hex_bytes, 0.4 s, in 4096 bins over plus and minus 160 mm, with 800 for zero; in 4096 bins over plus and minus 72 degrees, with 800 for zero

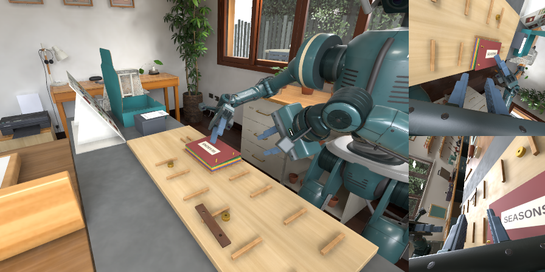R 37 316 670, -23 27 -94, -46 82 34, 36. L 151 252 483, -40 64 65, -33 -77 55, 30. Base. Camera 423, -1 43 90, 100 1 0

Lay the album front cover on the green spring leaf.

7D774AA868296E1686ABF7C48018058028277E0B9E800800800
